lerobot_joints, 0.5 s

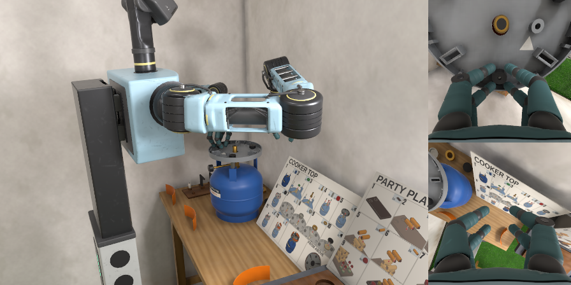R joints 87 47 -76 117 -98 90 -45, 461 -117 1119, 25 12 -96, 42 -91 0, 32, tips 19 -24 131, 19 24 131, -19 24 131, -19 -24 131. L joints 47 65 -54 122 74 -95 77, 397 258 993, 0 0 -100, -90 -44 0, 13, tips 19 15 131, 19 -14 131, -19 -14 131, -19 15 131. Torso joints 788. Base. Camera -209 -1041 1466, 39 87 -31, 90 -42 -5
{"right_j1.pos": 87.0, "right_j2.pos": 46.5, "right_j3.pos": -76.3, "right_j4.pos": 117.4, "right_j5.pos": -98.0, "right_j6.pos": 89.8, "right_j7.pos": -44.7, "right_grip.pos": 28, "right_thumb_x.pos": 18.6, "right_thumb_y.pos": -24.0, "right_thumb_z.pos": 131.3, "right_index_x.pos": 18.6, "right_index_y.pos": 23.7, "right_index_z.pos": 131.4, "right_middle_x.pos": -18.6, "right_middle_y.pos": 24.4, "right_middle_z.pos": 131.4, "right_ring_x.pos": -18.6, "right_ring_y.pos": -24.2, "right_ring_z.pos": 130.9, "left_j1.pos": 46.8, "left_j2.pos": 65.3, "left_j3.pos": -54.1, "left_j4.pos": 122.1, "left_j5.pos": 73.6, "left_j6.pos": -94.9, "left_j7.pos": 76.6, "left_grip.pos": 12, "left_thumb_x.pos": 18.8, "left_thumb_y.pos": 14.9, "left_thumb_z.pos": 131.0, "left_index_x.pos": 18.6, "left_index_y.pos": -14.4, "left_index_z.pos": 130.8, "left_middle_x.pos": -18.6, "left_middle_y.pos": -14.5, "left_middle_z.pos": 130.9, "left_ring_x.pos": -18.6, "left_ring_y.pos": 15.4, "left_ring_z.pos": 131.4, "t1.pos": 787.7, "forward.pos": 0.0, "left.pos": 0.0, "turn_left.pos": 0.0}

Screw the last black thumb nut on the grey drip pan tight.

{"right_j1.pos": 87.0, "right_j2.pos": 46.5, "right_j3.pos": -76.3, "right_j4.pos": 117.4, "right_j5.pos": -98.0, "right_j6.pos": 89.8, "right_j7.pos": -44.7, "right_grip.pos": 28, "right_thumb_x.pos": 19.1, "right_thumb_y.pos": -23.4, "right_thumb_z.pos": 131.5, "right_index_x.pos": 18.6, "right_index_y.pos": 23.5, "right_index_z.pos": 131.4, "right_middle_x.pos": -18.6, "right_middle_y.pos": 24.3, "right_middle_z.pos": 131.5, "right_ring_x.pos": -18.6, "right_ring_y.pos": -24.4, "right_ring_z.pos": 130.6, "left_j1.pos": 46.8, "left_j2.pos": 65.3, "left_j3.pos": -54.2, "left_j4.pos": 122.1, "left_j5.pos": 73.5, "left_j6.pos": -94.8, "left_j7.pos": 76.6, "left_grip.pos": 0, "left_thumb_x.pos": 18.8, "left_thumb_y.pos": 5.3, "left_thumb_z.pos": 131.1, "left_index_x.pos": 18.6, "left_index_y.pos": -7.1, "left_index_z.pos": 130.9, "left_middle_x.pos": -18.6, "left_middle_y.pos": -5.4, "left_middle_z.pos": 130.9, "left_ring_x.pos": -18.6, "left_ring_y.pos": 4.4, "left_ring_z.pos": 131.4, "t1.pos": 787.7, "forward.pos": 0.0, "left.pos": 0.1, "turn_left.pos": 0.0}
